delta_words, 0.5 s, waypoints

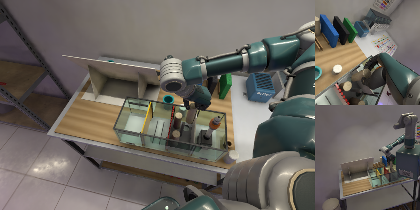R 140 495 346, 0 100 0, 98 0 21, 25, tips 15 25 124, 24 64 126, 6 65 125, -10 43 56, -22 42 51. Base. Head -28 54. Camera 704, 0 81 58, 100 0 0

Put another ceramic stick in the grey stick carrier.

R left 2 down 32 near 1 tipaway 1 tipleft 1 close 15t502517496i498490497m500493497r500500500l500500500 B500500500
